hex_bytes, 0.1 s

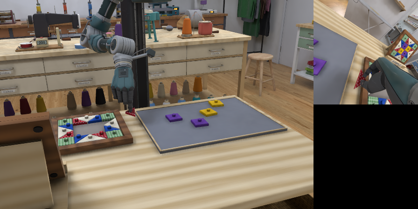R -103 387 967, 3 100 -1, 4 -1 -100, 1, tips 15 35 124, 16 57 125, 7 44 63, -10 41 57, -21 41 52. Base. Camera 458, -1 36 93, 100 2 0

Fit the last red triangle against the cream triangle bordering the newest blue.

70884580B7F37FA982FFF800800800800800800800800800800800800800800800800800800
